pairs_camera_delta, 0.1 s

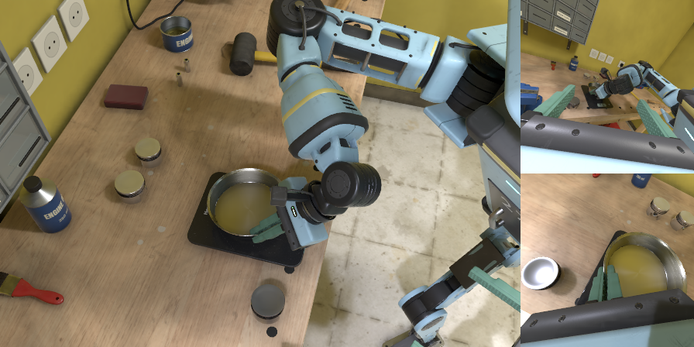R -1 107 907, -67 43 60, -33 -90 28, 4. L 232 170 626, -70 -53 48, 69 -69 24, 110. Camera 1741, -1 -59 -81

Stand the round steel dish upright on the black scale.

R: position x=+0 y=+1 z=+1 rotation rx=+0.3 ry=-0.1 rz=+0.1 grip=-4 | L: position x=+0 y=+0 z=+0
